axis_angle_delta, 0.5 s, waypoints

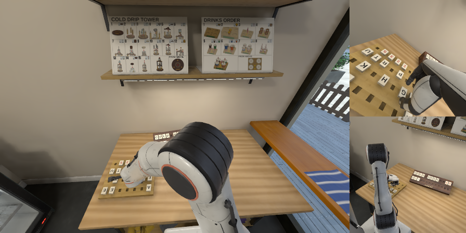R 463 330 61, 2 0 -100, 100 1 2, 26, tips 21 33 176, 21 100 178, 9 61 105, -14 57 94, -31 55 84. Base. Camera 29 152 805, 82 -6 -56, -7 -100 0

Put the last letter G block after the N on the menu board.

position: 0.0 0.0 -0.4; rotation: 0.90 0.11 -0.41 0.5; gripper: 2.5; thumb: 0.0 0.2 0.0; index: 0.0 -0.3 -0.1; middle: 0.0 0.0 0.0; ring: 0.0 -0.1 0.0; little: 0.1 0.0 0.0
base: 0.1 -0.1 0.0
